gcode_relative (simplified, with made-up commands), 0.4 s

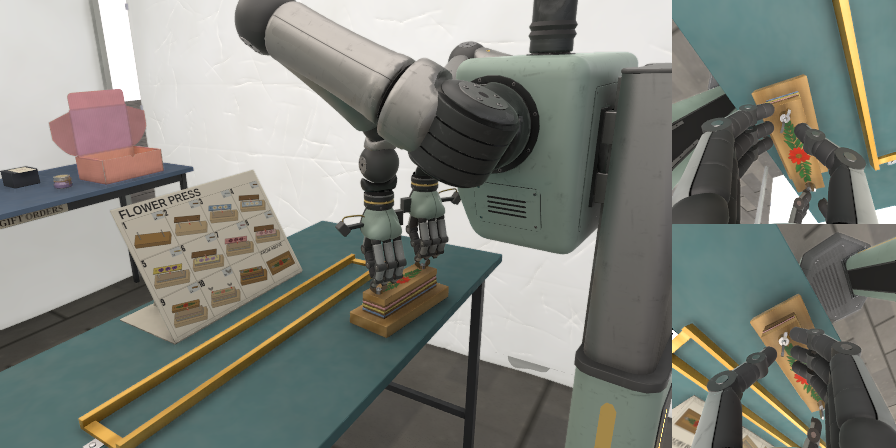R 339 -120 119, 0 1 -100, -91 42 0, 15, tips 0 -17 145, 23 16 147, 0 15 146, -23 16 147. L 343 44 118, 0 0 -100, 91 -41 0, 23, tips 0 21 145, 23 -20 147, 0 -19 146, -23 -20 147. Base. Camera -224 821 554, 62 -71 -32, -76 -65 -3

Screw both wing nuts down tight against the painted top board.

T1 G91 G1 X0.2 Y0.3 Z2.0 A-0.1 B-0.6 C49.6 S15.8
T2 G91 G1 X-0.6 Y-0.4 Z1.9 A-0.1 B-0.1 C49.5 S24.1
